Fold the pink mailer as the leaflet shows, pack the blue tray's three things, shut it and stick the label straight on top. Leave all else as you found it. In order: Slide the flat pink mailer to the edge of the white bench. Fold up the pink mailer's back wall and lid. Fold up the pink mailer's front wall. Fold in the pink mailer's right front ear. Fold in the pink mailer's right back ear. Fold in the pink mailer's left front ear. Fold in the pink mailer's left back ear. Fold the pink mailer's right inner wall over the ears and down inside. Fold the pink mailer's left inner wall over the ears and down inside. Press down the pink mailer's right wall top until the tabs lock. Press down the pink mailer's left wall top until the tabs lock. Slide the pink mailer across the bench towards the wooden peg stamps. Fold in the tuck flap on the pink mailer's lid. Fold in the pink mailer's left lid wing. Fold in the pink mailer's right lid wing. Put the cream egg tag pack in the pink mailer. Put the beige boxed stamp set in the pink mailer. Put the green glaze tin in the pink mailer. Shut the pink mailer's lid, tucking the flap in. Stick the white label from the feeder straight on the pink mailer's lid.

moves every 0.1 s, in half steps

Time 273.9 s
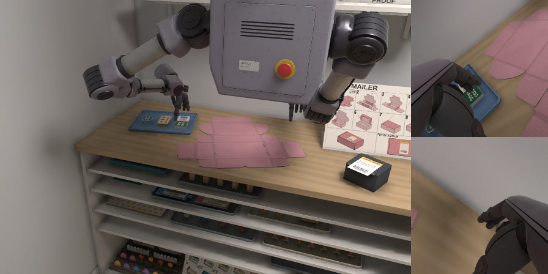C527 R604662637500600500534500594096t515488623i526605624m505606625r484606622l460602603e598613532 L476651611500600500466500406096t515512623i526395624m505394625r484394622l460398603e421589522

hold
B498503500
B491510500
B482520500
B472531500
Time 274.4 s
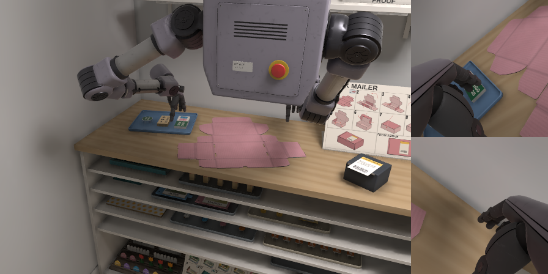C527 R598662635500600500534500594096t515488623i526605624m505606625r484606622l460602603e593612530 L470651608500600500466500406096t515512623i526395624m505394625r484394622l460398603e416589520

B465539500
B460544501
B457548501
B456550500
B457549500
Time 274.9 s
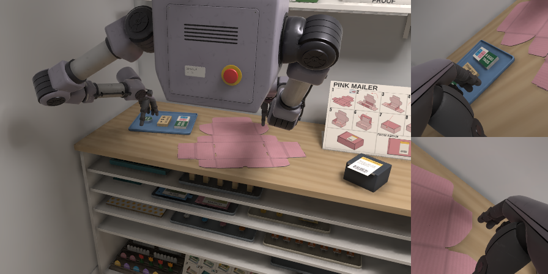C527 R567662622499600500534500594096t515488623i526605624m505606625r484606622l460602603e565612519 L440651596500600500466500406096t515512623i526395624m505394625r484394622l460398603e388589508

B462543500
B466538500
B473530500
B482520501
B492509500
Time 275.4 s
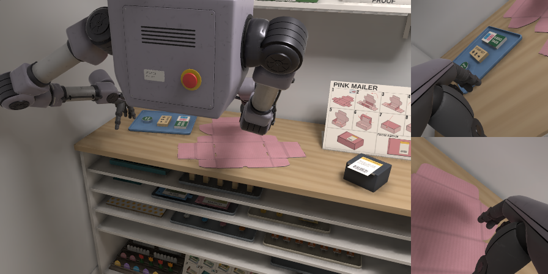C527 R548662615500600500534500594096t515488623i526605624m505606625r484606622l460602603e542613510 L420651588500600500467500406096t515512623i526395624m505394625r484394622l460398603e366589499

hold
hold
hold
hold
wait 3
R502500501500502500500
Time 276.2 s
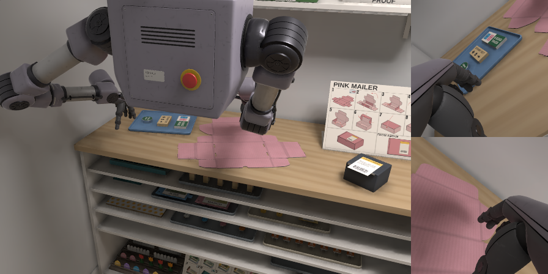C527 R548662615500600500534500594096t515488623i526605624m505606625r484606622l460602603e542612509 L421651588500600500466500406096t515512623i526395624m505394625r484394622l460398603e365589499

R505502503503506500500
R510502507507510500500
R516504509510516500500
R522504511513520499500
R524504515517524500500
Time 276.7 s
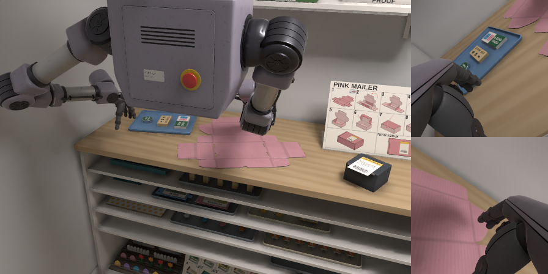C527 R552663617500600508546493589096t515488623i526605624m505606625r484606622l460602603e542613509 L421651588500600500466500406096t515512623i526395624m505394625r484394622l460398603e365589499

R526504516522526501500
R530502516526528501500
R532500518529528504500
R532496520534528504500
R531494522538526505500
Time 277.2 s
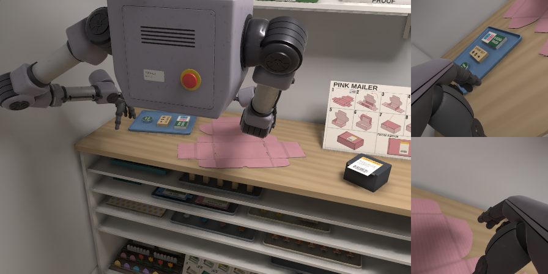C527 R560662623503594533566474570096t515488623i526605624m505606625r484606622l460602603e542614507 L421651588500600500466500406096t515512623i526395624m505394625r484394622l460398603e365589499

R527490521541524507500
R525488520545522510500
R519484518547516514500
R510482517549510517500
R502482514549504520500
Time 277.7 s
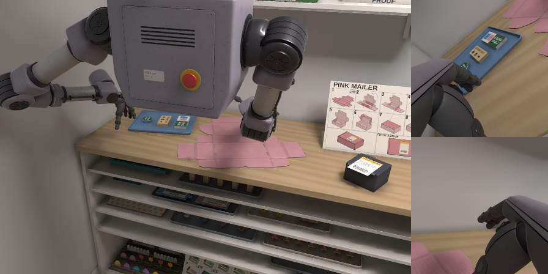C527 R565658629500574567579459546096t515488623i526605624m505606625r484606622l460602603e542616505 L421651588500600500466500406096t515512623i526395624m505394625r484394622l460398603e365589499

R495482511550498523500
R485484507545492527500
R478482504542482527500
R478468507538466512500
R485452511530450482500e522500501
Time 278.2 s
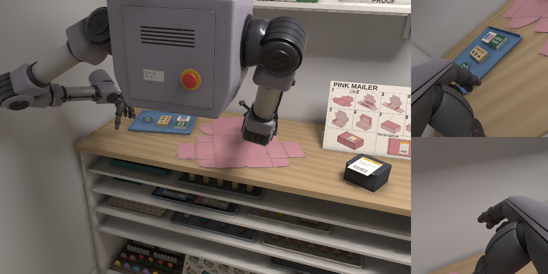C527 R559651632476544586577455545096t515488623i526605624m505606625r484606622l460602603e543618502 L420651588500600500466500406096t515512623i526395624m505394625r484394622l460398603e365589499

R493446510521440453500
R492460501508436440500
R499486487496438436500
R507508473482440438500
R522524462473446442500
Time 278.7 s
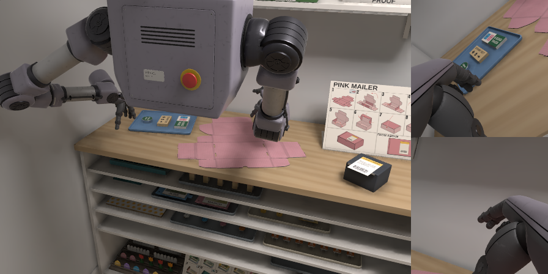C527 R558646629459563566513433573096t515488623i526605624m505606625r484606622l460602603e552616504 L421651588500600500466500406096t515512623i526395624m505394625r484394622l460398603e365589499

R539536452465454446500
R554540445461462451500
R566540439456470454500
R573534434455478456500
R577526432456484462500
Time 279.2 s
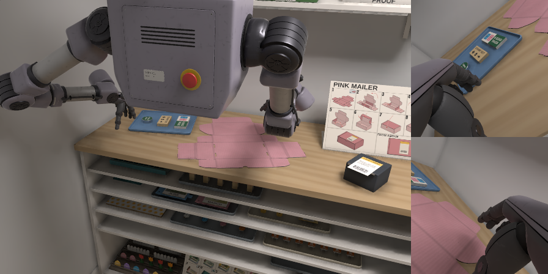C527 R575657611479594526468468589096t515488623i526605624m505606625r484606622l460602603e560613506 L421651588500600500466500406096t515512623i526395624m505394625r484394622l460398603e365589499

R576518434457490467500
R576510438460494469500
R565504446464498475500
R557500450469500478500
R546496459476502483500
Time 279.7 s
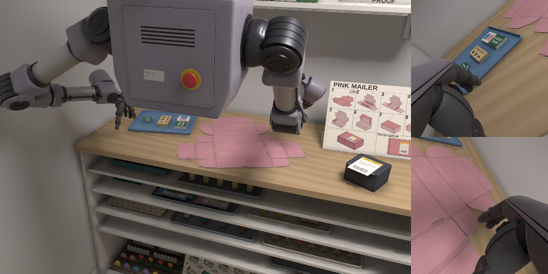C527 R593659595500600495462505592096t515488623i526605624m505606625r484606622l460602603e565611507 L421651588500600500466500406096t515512623i526395624m505394625r484394622l460398603e365589499

R535496468482502487500
R522496479489500492500
R509498491493500495500
R503498500
R499500502
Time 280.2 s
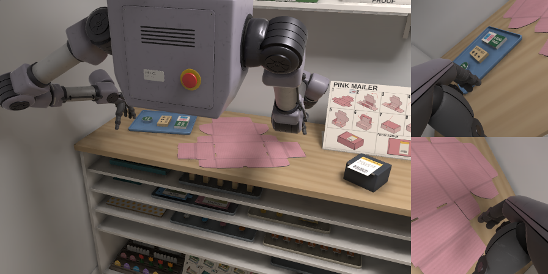C527 R597659591506599487463514592096t515488623i526605624m505606625r484606622l460602603e566611507 L421651588500600500466500406096t515512623i526395624m505394625r484394622l460398603e365589499

hold
hold
Lt505497501i500497499m500499500
Lt534476501i501487494m500492499r500497499
Lt557446489i502478488m500478495r499488496l499496497
Lt553420469i504466475m500465486r498475488l498492495
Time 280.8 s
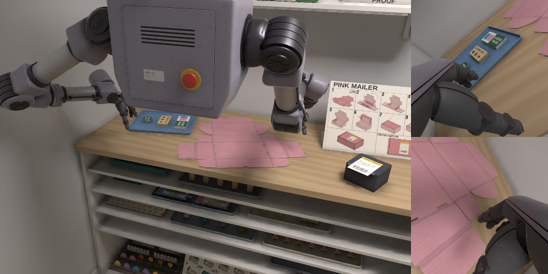C527 R597659591506599487463514592096t515488623i526605624m505606625r484606622l460602603e566611507 L421651588500600500466500406085t562478620i528379617m505378623r483386619l460397603e365589499

Lt516412454i503475479m500468484r497472484l497485488
Lt485433461i502487488m500480486r498480486l496483485
Li500497496m500490491r499490491l497489489
Li500498497m500493493r499493492
Lt493496498i500498497m500495495r499494493l499497496
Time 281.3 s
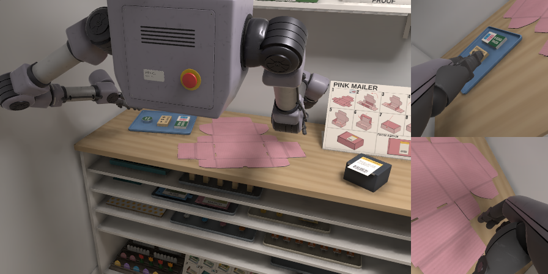C527 R597659591506599487463514592096t515488623i526605624m505606625r484606622l460602603e566611507 L421651588500600500466500406029t558398575i530358599m505348604r480359601l457382591e365589499

Rt505503501i500503499 Ll500499498
Rt534524502i501513494m500508499r500503499 Lr500498498l499496495
Rt557554489i502522488m500522495r499512496l499504497
Rt553580469i504534475m500535486r498525488l498508495
Rt516588454i503525479m500532484r497528484l497515488
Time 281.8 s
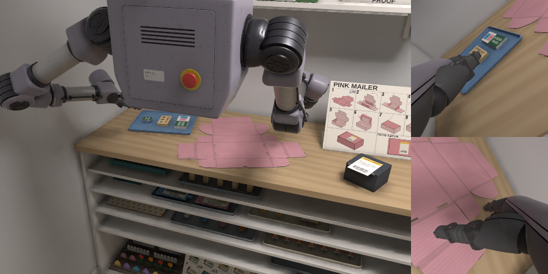C527 R597659591506599487463514592069t579551605i529634607m505635617r482625614l459606601e566611507 L421651588500600500466500406030t556396574i530357597m505347602r480355597l456381589e365589499

Rt485567461i502513488m500520486r498520486l496517485
Ri500503496m500510491r499510492l497511489
Ri500502497m500507493r499508492
Rt493504498i500500499r499506493l499503497
R500514500i500503496m500503497l500501498 L518504503499504502500
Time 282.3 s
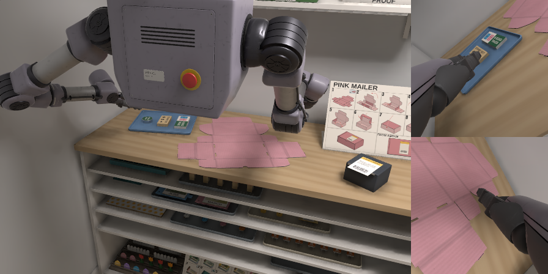C527 R597659591506599487463514592028t557603575i530640601m505653603r480644599l457619590e566611507 L421651588500600500466500406030t556396574i530357597m505347602r480355597l456381589e365589499

R501540498l499504495 L551512507496514502500
R504560498 L585520508495522504500
R503572500 L601526513495528504500
R499574502500500503500 L606532514492530504500
R498550499 L606538514492530504500
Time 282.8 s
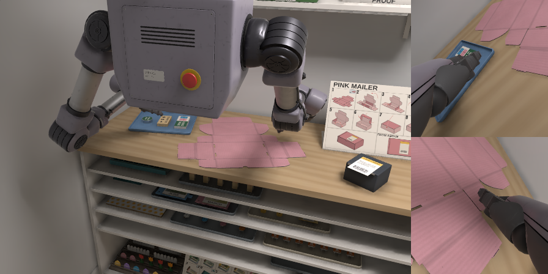C527 R597675591504599487463514592028t556604574i530640601m505653602r480644597l456620589e567610508 L443657591496600495447494415030t556396574i530357597m505347602r480355597l456380589e399621498

L604544512494528505500
L600550512494526505500
R500500500 L598556511495526504500
L595566511495526504500
L583566507495524504500
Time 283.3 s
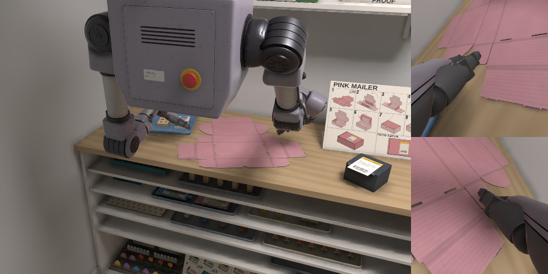C527 R597676591504599487463514592028t556604574i530640601m505653602r480644597l456620588e567609508 L468672593491599491429487430030t556396574i530357597m505347602r480355597l456380589e437631504

L554546507
L520518502500506500500
hold
hold
hold
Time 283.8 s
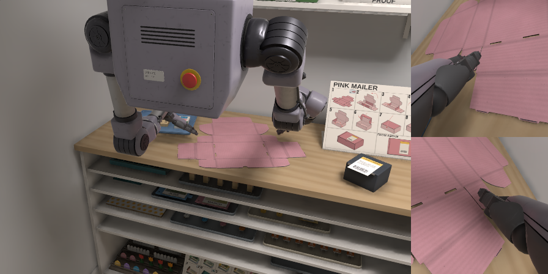C527 R597676591504599487463514592028t556604574i530640601m505653602r480644597l456620588e567609508 L472676594490599491426486434030t556396574i530357597m505347602r480355597l456380588e444631505

hold
hold
R502500501
Ri500499500
Ri500503496
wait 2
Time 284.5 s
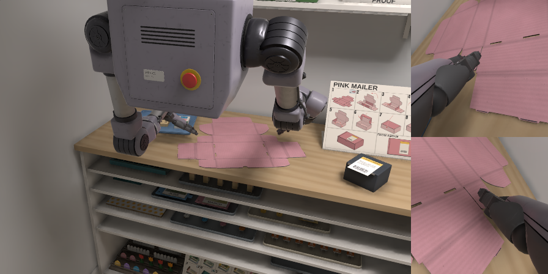C527 R597676591504599487463514592028t556604574i530640601m505653602r480644597l456620588e567609509 L472676594490599491426486434030t556396574i530357597m505347602r480355597l456380588e444631505

R501534508501498498500 L502534501500498500500
R504566512 L504564501499496502500
R501560506500498497500 L506562499
R498532499i500499500 L506532499
Ri500501498 L501514496
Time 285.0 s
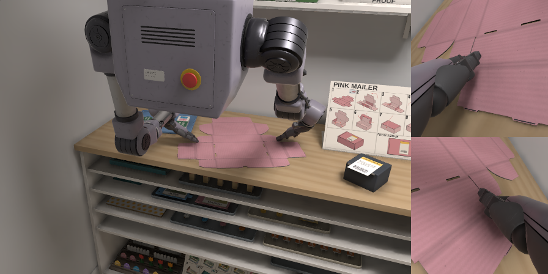C527 R598686593506599488462513592029t556604574i530641600m505654600r480644597l456620588e569603514 L473686594490599491427486433031t556396574i530357597m505345599r480355597l456380588e445630505

Ri500502497 L499508494
Rm500499502
Ri500503496m500498502 Lm500503504
R496506492i500503496m500498503l500499500 L499504494
R490504483i500503496m500497503 L505502486m500504505
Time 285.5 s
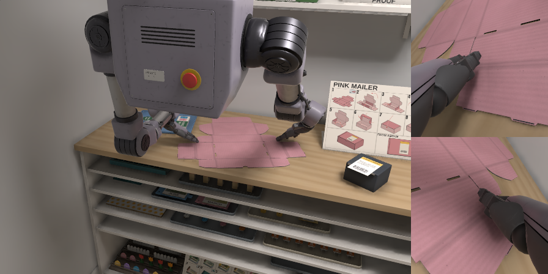C527 R598686593505599489462512592030t556604574i530642599m505655600r480644597l456619589e569604514 L474686594490599492428487432031t556396574i530357596m505344599r480355597l456380588e445631504

R484502471i500503495 L512498476m500505506
R486502454496500499500i500503495m500499501l499504495 L511500474496502502500l500500499
R496502440i500503495m500497503 L506502475
R501502420496502499500i500503494l499504495 L501502474497504500500m500504505l500501500
R497502400497504500500m500496504 L499502467497506500500m500505505l499497496
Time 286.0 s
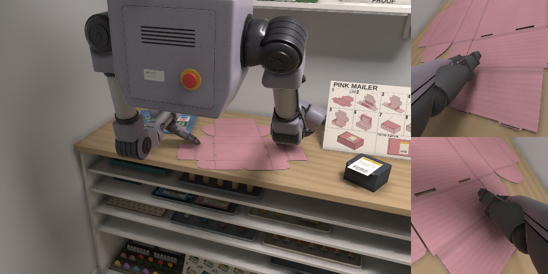C527 R596685580506599488463513592030t556604574i530643597m505654601r480644597l456620588e565617499 L475685589491599491427487433030t556396574i530357597m505346602r480355597l457382591e446631500

R492504387497504500500i500502497 L497504463498506503500m500504504
R489504387497504500500 L497504463498506503500
R487504390496504499500m500497504 L495504465m500504504
R481504391497504500500i500502498m500496504 L494502464496506502500
R475504389497504500500m500496504 L491502464496506502500m500504505
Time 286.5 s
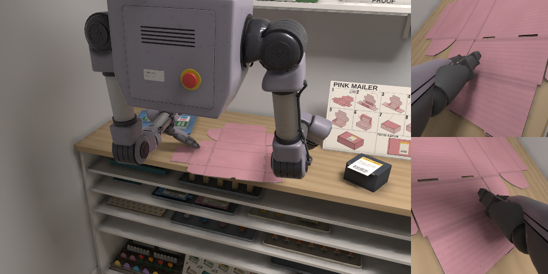C527 R592686553505599489467512593030t556604574i530643597m505653601r480644597l456620589e561629470 L474685581490599492424487437030t556396574i530357597m505347601r480355597l456380589e446631493

R471504389497504500500 L491504464497506500500m500505505
R470504393494504501500i500502498m500496505 L490504466499504502500m500505505
R473502407494504501500 L490504469498504503500
R476502427 L493502475m500505506
R481504447497502500500m500496505 L491504481496504502500m500504505
